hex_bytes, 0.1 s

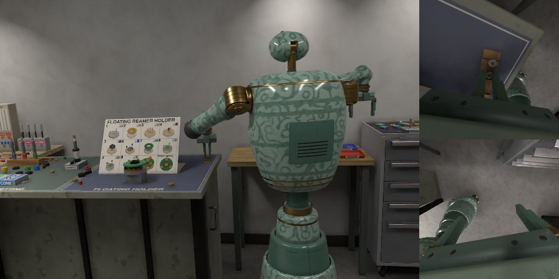R 783 288 1858, 0 100 0, 99 0 13, 110. L -40 487 1975, 0 100 -1, 100 0 -1, 15. Base. Camera 511, -1 20 98, 100 6 0

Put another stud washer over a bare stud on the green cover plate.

8008008008008008000007C47FE7038018017C6FFF800800800
